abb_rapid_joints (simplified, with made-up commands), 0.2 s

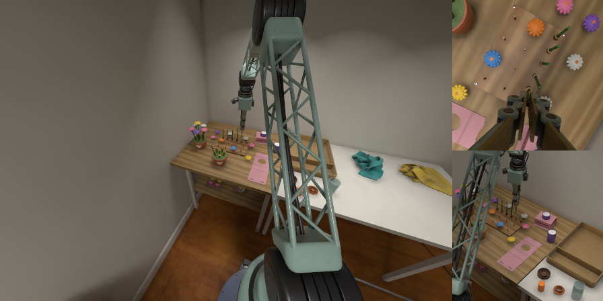R joints 25 46 82 0 51 -86, 850 -387 157, 3 -1 -100, 87 -48 3, 4. Torso joints 101. Base. Head -28 40. Camera 56 170 740, 68 -36 -64, -47 -88 0
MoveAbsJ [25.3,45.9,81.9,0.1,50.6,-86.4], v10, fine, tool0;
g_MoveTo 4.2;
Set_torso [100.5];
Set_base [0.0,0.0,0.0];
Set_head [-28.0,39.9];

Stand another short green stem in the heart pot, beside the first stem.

MoveAbsJ [23.8,41.4,86.4,-0.8,49.6,-84.3], v300, fine, tool0;
g_MoveTo 0.0;
Set_base [0.1,0.0,0.0];
